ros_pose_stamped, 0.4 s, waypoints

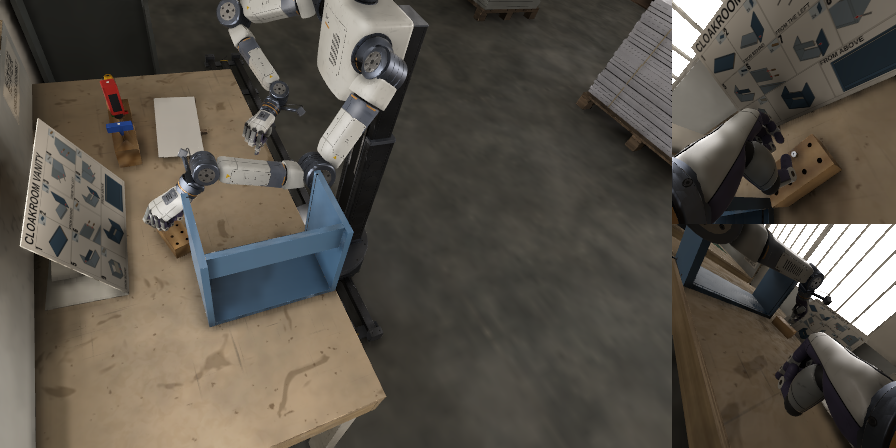R 369 39 915, 32 34 -88, 62 63 47, 0, tips 21 44 80, 17 46 124, 6 44 74, -10 40 66, -22 39 60. L 699 299 924, 9 2 -100, -97 -21 -9, 9, tips 18 -30 106, 18 -64 107, 7 -43 74, -10 -40 66, -21 -39 60. Base. Camera 669 1103 1888, -35 -54 -76, -92 37 16
right_pose: {position: {x: 0.3694, y: 0.0394, z: 0.9146}, orientation: {x: 0.365, y: 0.899, z: 0.224, w: 0.089}}
right_gripper: {position: 0.0000}
right_thumb: {thumb_x: 0.0215, thumb_y: 0.0439, thumb_z: 0.0804}
right_index: {index_x: 0.0174, index_y: 0.0463, index_z: 0.1240}
right_middle: {middle_x: 0.0059, middle_y: 0.0435, middle_z: 0.0741}
right_ring: {ring_x: -0.0100, ring_y: 0.0398, ring_z: 0.0664}
right_little: {little_x: -0.0221, little_y: 0.0390, little_z: 0.0600}
left_pose: {position: {x: 0.6990, y: 0.2994, z: 0.9240}, orientation: {x: -0.777, y: 0.628, z: -0.030, w: 0.036}}
left_gripper: {position: 0.0089}
left_thumb: {thumb_x: 0.0176, thumb_y: -0.0298, thumb_z: 0.1059}
left_index: {index_x: 0.0178, index_y: -0.0643, index_z: 0.1074}
left_middle: {middle_x: 0.0065, middle_y: -0.0432, middle_z: 0.0740}
left_ring: {ring_x: -0.0098, ring_y: -0.0404, ring_z: 0.0658}
left_little: {little_x: -0.0211, little_y: -0.0390, little_z: 0.0597}
base: {forward: 0.0000, left: 0.0000, turn_left: 0.000}

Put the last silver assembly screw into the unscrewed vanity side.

right_thumb: {thumb_x: 0.0214, thumb_y: 0.0441, thumb_z: 0.0804}
right_index: {index_x: 0.0168, index_y: 0.0485, index_z: 0.1245}
right_middle: {middle_x: 0.0059, middle_y: 0.0434, middle_z: 0.0748}
right_ring: {ring_x: -0.0099, ring_y: 0.0398, ring_z: 0.0667}
right_little: {little_x: -0.0219, little_y: 0.0387, little_z: 0.0601}
left_pose: {position: {x: 0.6991, y: 0.2997, z: 0.8891}, orientation: {x: -0.774, y: 0.632, z: -0.026, w: 0.037}}
left_gripper: {position: 0.0093}
left_thumb: {thumb_x: 0.0177, thumb_y: -0.0298, thumb_z: 0.1059}
left_index: {index_x: 0.0177, index_y: -0.0648, index_z: 0.1072}
left_middle: {middle_x: 0.0065, middle_y: -0.0432, middle_z: 0.0742}
left_ring: {ring_x: -0.0099, ring_y: -0.0405, ring_z: 0.0654}
left_little: {little_x: -0.0216, little_y: -0.0388, little_z: 0.0597}
